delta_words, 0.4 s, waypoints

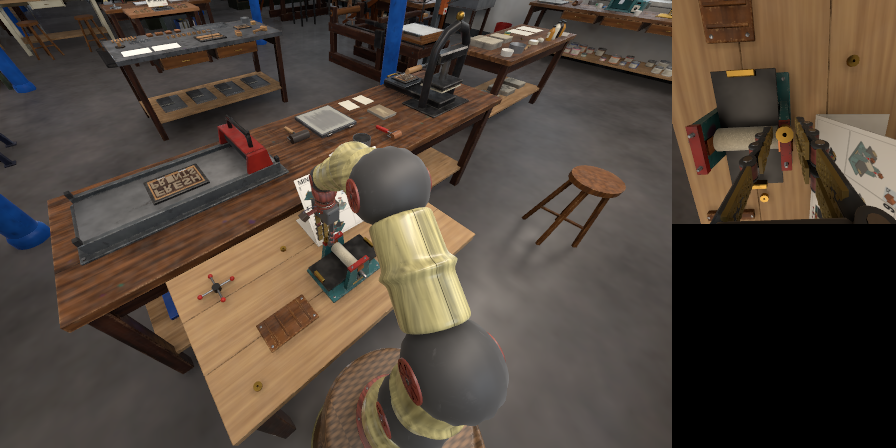R -32 748 595, 1 100 1, -62 0 78, 33. Base. Head -29 48. Camera 906, 0 75 66, 100 0 0

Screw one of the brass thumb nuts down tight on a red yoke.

R away 1 ccw 51 B500499500
